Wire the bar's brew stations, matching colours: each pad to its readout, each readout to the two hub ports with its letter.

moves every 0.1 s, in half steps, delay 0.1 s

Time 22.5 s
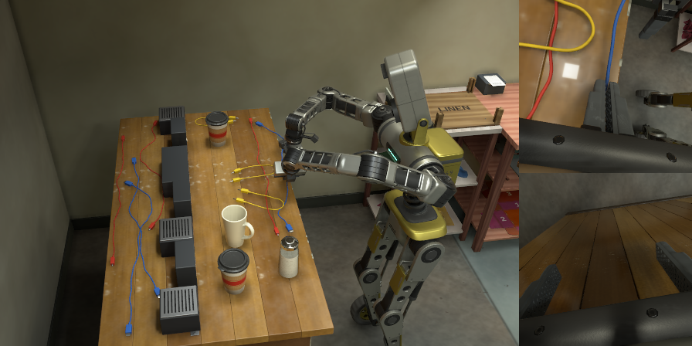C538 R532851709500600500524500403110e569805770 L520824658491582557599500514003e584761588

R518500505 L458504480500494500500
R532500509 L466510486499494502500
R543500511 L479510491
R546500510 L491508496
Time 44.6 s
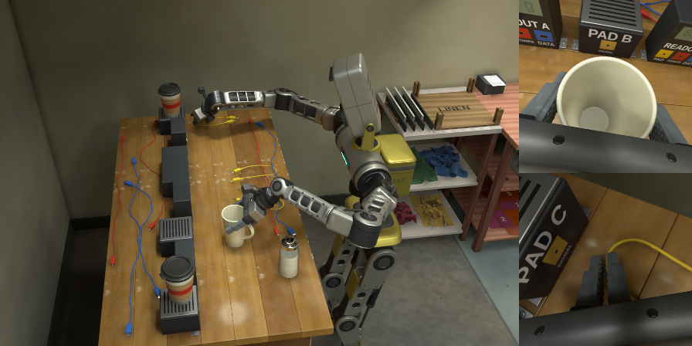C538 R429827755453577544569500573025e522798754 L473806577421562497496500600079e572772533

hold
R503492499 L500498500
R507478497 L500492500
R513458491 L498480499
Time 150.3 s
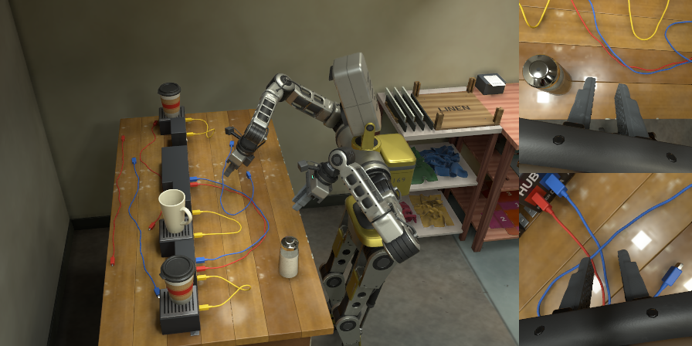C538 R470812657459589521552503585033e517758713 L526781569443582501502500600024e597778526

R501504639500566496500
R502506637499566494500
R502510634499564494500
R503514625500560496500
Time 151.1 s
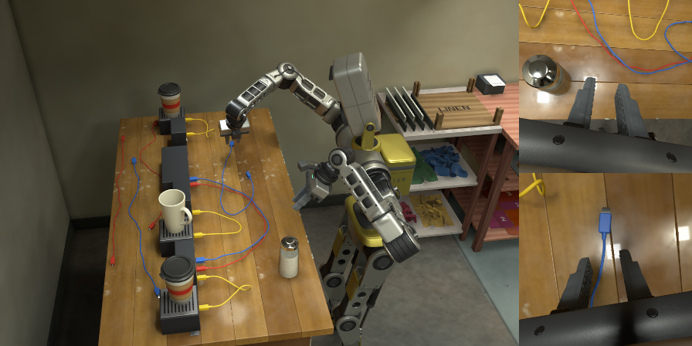C538 R471816706492591541598500521033e522762738 L526781570443582501502500600024e597778526

hold
hold
R500500500500500500500
R500500500
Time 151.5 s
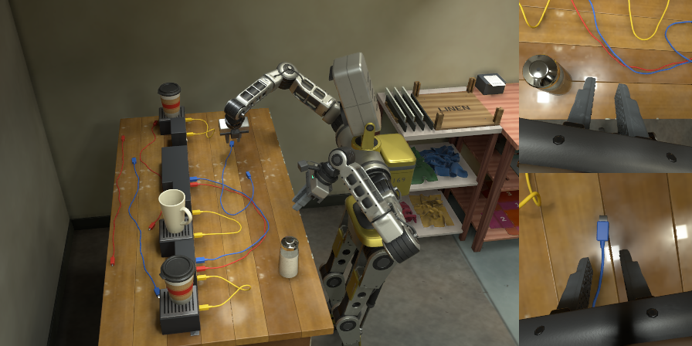C538 R471816706492591541598499519033e522762739 L526781569443582501502500600024e597778526

R500504504
R497512512
R495524526
R492536538501502503500
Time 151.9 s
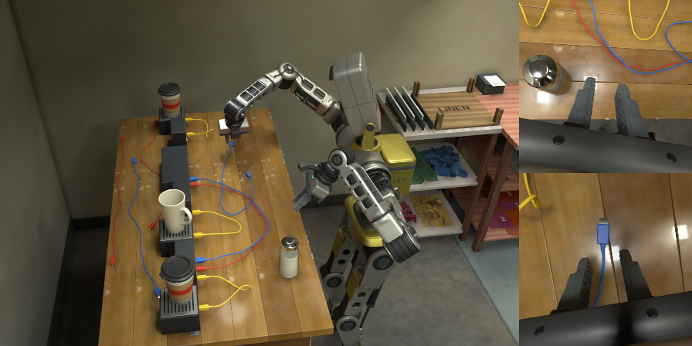C538 R471819709492591541598499519033e522763741 L526781569443582501502500600024e597778526

R492538538
R494534532
R497526519
R499516509
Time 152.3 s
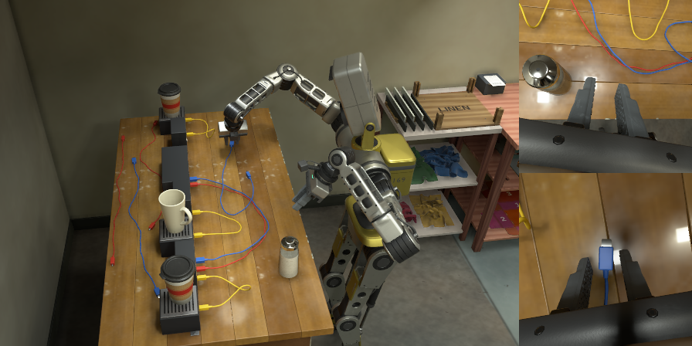C538 R469827716492591541598500518033e523767745 L526781570443582501502500600024e597778526

R499508502
hold
hold
R500500500500500500468
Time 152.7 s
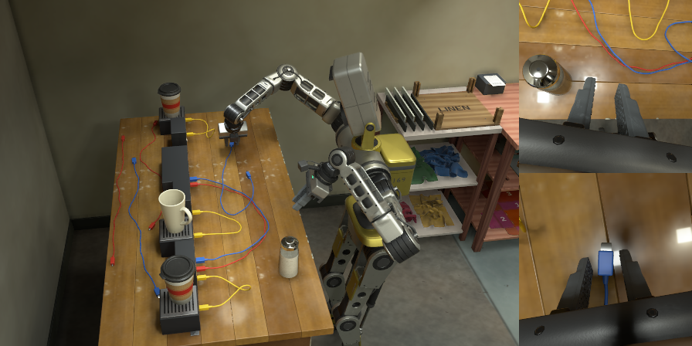C538 R469828716492591542598501518033e523767745 L526781569443582501502500600024e597778526

hold
hold
hold
hold
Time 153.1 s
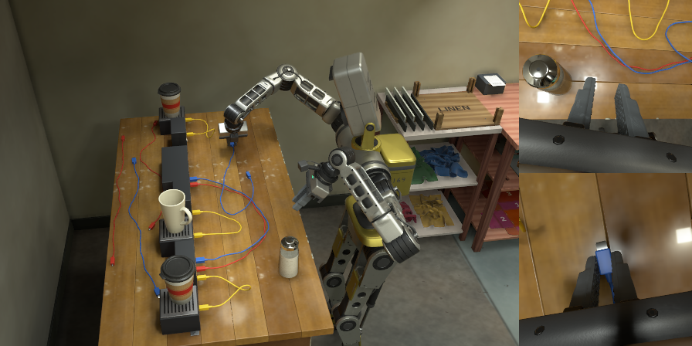C538 R469828716492591542598500518015e523767745 L526781569443582501502500600024e597778526

hold
R498492499
R498480496500496500500
R493470488502486501500
R488466478503476499500
R478470460504460500500
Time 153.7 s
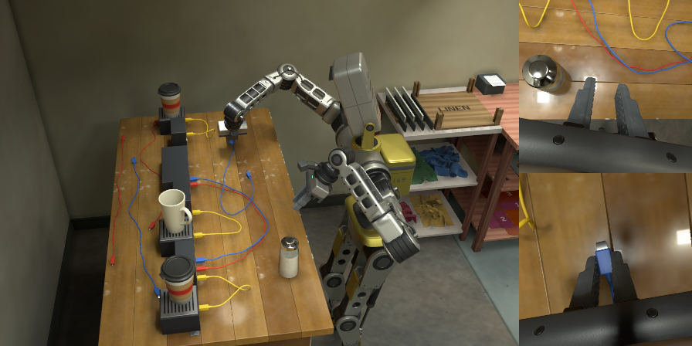C538 R468823715488590541597501525015e523765744 L526781570443582501502500600024e597778526

R471478446507446504500
R468484439507440504500
R467486436507438504500e495488478
R465490432506438506500e496490481
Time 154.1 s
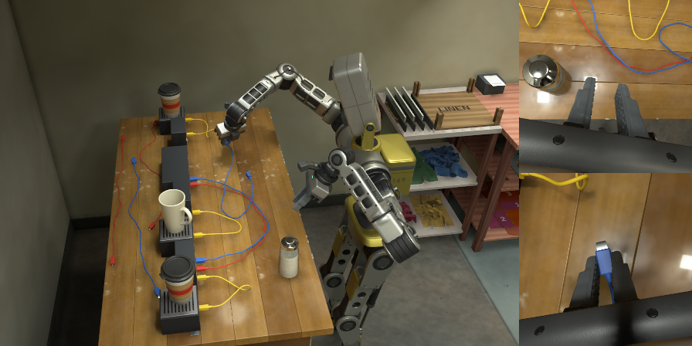C538 R462818703471588537579500562015e522763739 L526781569443582501502500600024e597778526

R465490432503438507500
R468492432503438507500
R469494433503438507500
R469496430502436508500
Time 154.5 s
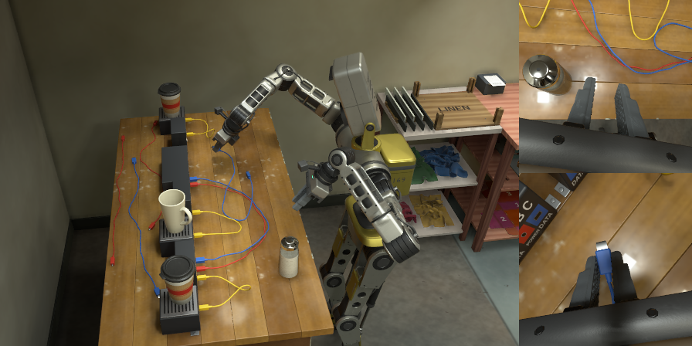C538 R454816686450585519536500593015e520763736 L526781570443582501502501600024e597778526

R469496430502438508500
R469502437500444507500
R471510446500452507500
R470518462500466504500
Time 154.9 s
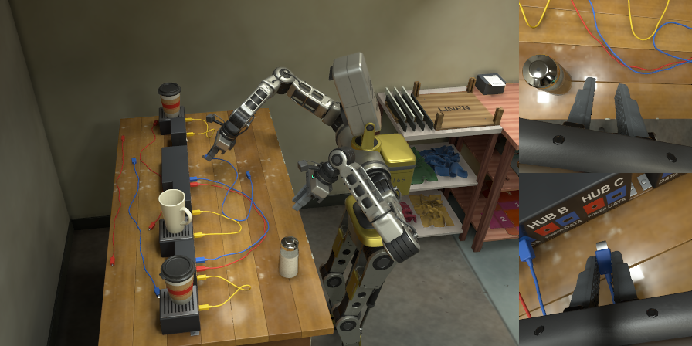C538 R448816673443582499498500600015e517767734 L526781569443582501502500600024e597778526

R470522476499482502500
R477520488499492502500e493506486
R486512496e497502491
R496504500
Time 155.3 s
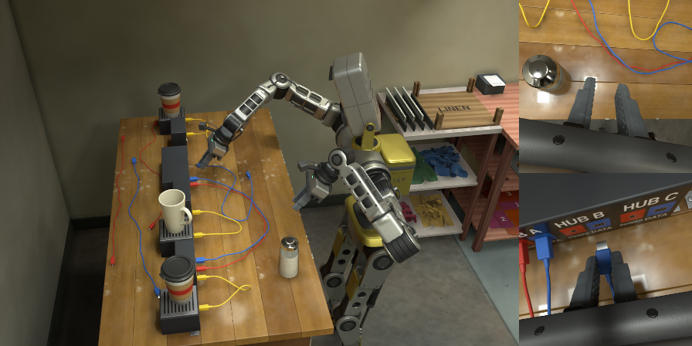C538 R442820668442581491485500599015e516769732 L526781569443582501502500600024e597778526

R500502500
hold
hold
R492502502502500489500
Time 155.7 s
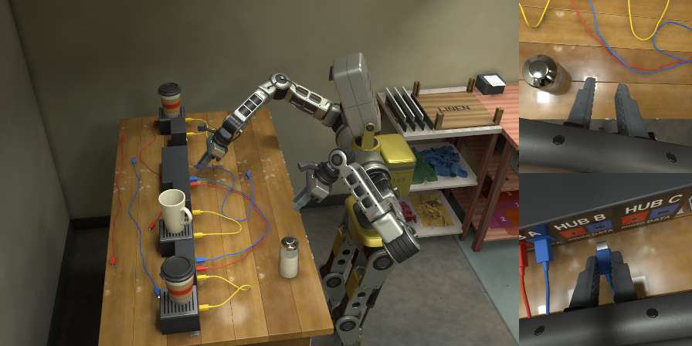C538 R442821668442581491485501599015e515770732 L526781569443582501502500600024e597778526

R485502502504500479500
R482502498505500474500
R485500497505500477500
R489498498504500486500
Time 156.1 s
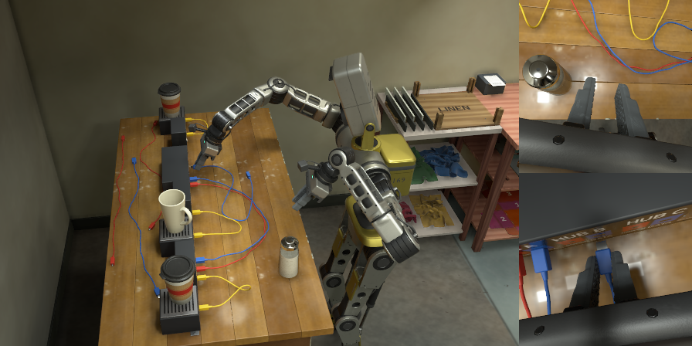C538 R438821668457590494485500599015e512772724 L526781569443582501502500600024e597778526

R494498498500500496500
R494500498
R491500499
R485502497
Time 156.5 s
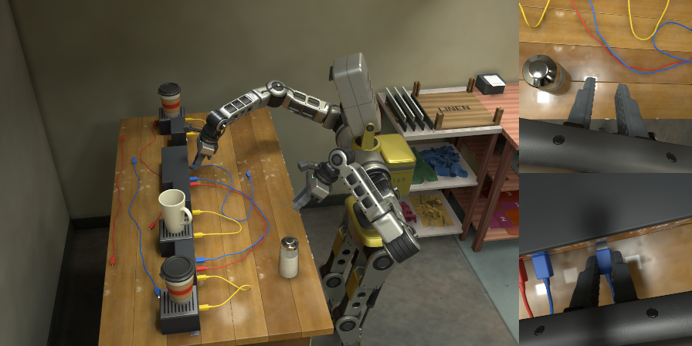C538 R437821668459591494485500599015e512772721 L526781570443582501502501600024e597778526

R478502498501500503500
hold
R484502499
hold
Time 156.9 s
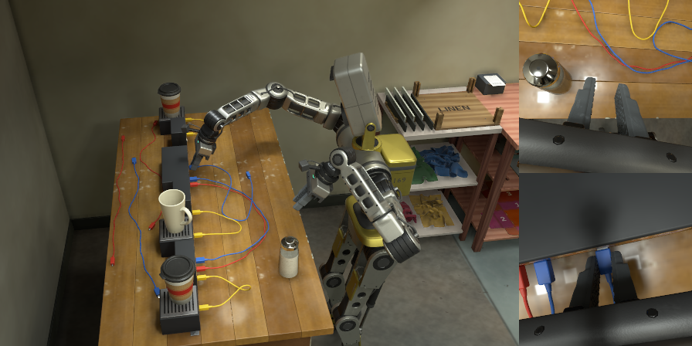C538 R435821668459591494485499599015e511773719 L526781570443582501502501600024e597778526

hold
R498502499500500500500
hold
hold
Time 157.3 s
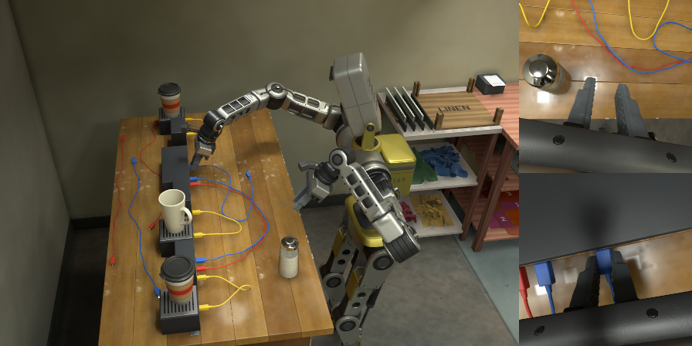C538 R435821668459591494485499599015e511773719 L526781570443582501502500600024e597778526

hold
R500500500
hold
hold
hold
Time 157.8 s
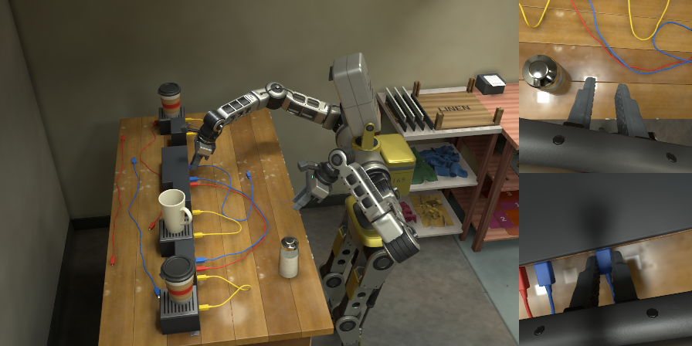C538 R435821668459591494485499599015e511773719 L526781569443582501502500600024e597778526

R500500500500500500510
R500500500500500500509
hold
R500496500
R500488500499500502500
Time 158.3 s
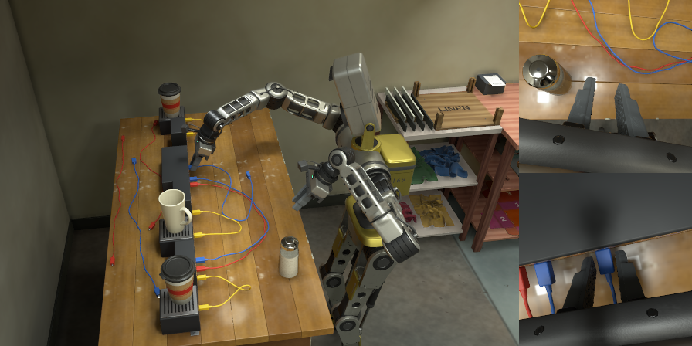C538 R435821668459591494485499599024e511773719 L526781569443582501502500600024e597778526

R509472501500504504500
R523454501500510504500
R540442497500520504500
R556434491500532507504
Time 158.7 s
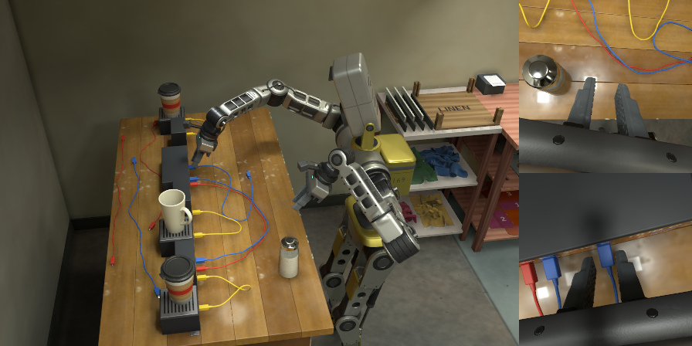C538 R439813668456590496491500600024e514767721 L526781570443582501502500600024e597778526

R576440482501544510500
R594452475502554511503
R605470473502560511500
R612490470505560510500
